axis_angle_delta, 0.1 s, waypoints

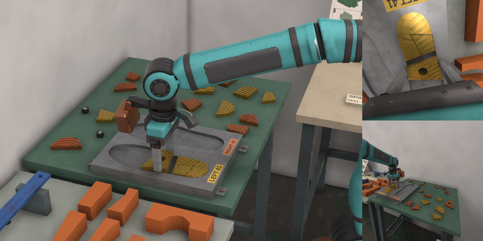R 543 202 47, 0 0 -100, -13 99 0, 81. Camera -86 1304 930, 40 -76 -52, -89 -46 -1

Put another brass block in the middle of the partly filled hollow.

position: -0.3 0.0 -0.1; rotation: 0.31 0.52 0.79 0.5; gripper: 7.1
